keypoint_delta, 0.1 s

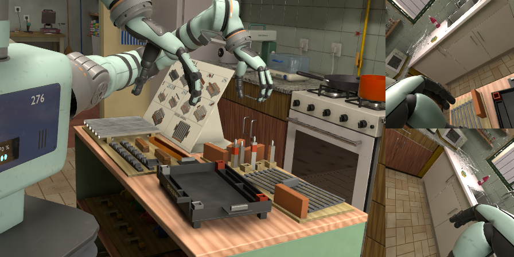R -36 135 685, 0 100 0, 92 0 -40, 81, tips 13 -10 103, 18 89 104, 3 90 105. L 144 203 1041, 0 100 0, -81 0 59, 38, tips 13 -14 105, 18 -64 106, 4 -65 105. Base. Camera 1340, 1 27 96, 100 -4 0

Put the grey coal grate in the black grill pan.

R500500500500500500500500500 L529542511515500495485500508t500492500i500506500m500507500 B500500500
